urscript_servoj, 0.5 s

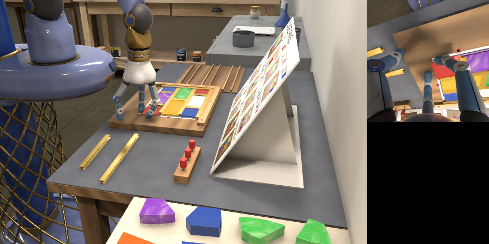R joints 18 31 1 128 -7 23 -56, 388 -113 32, -4 -3 -100, 70 71 -5, 56, tips 0 -60 147, 22 11 147, -21 12 147. Torso joints 585. Base. Camera 739 -929 435, -24 86 -45, 97 26 -2
servoj([0.3206, 0.5393, 0.0193, 2.2356, -0.1249, 0.3984, -0.9813])
rq_move(154)
set_thumb([0.000, -0.060, 0.147])
set_index([0.022, 0.011, 0.147])
set_middle([-0.021, 0.012, 0.147])
set_torso([0.585])
set_base([0.000, 0.000, 0.0000])

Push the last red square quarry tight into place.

servoj([0.3291, 0.5237, 0.0150, 2.2779, -0.1300, 0.3700, -0.9860])
rq_move(148)
set_thumb([0.000, -0.060, 0.146])
set_index([0.019, 0.015, 0.146])
set_middle([-0.025, 0.015, 0.147])
